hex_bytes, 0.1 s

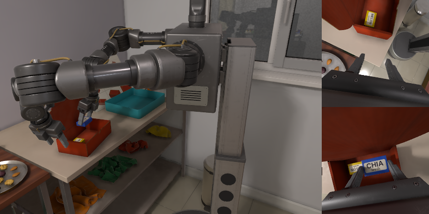R -381 548 1109, -34 93 10, 28 0 96, 69. L -408 519 842, 11 91 39, 96 1 -28, 60. Base. Camera 649, 0 40 92, 100 1 0

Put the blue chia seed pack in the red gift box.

7DC800864800800800625800800800800800800744800800800
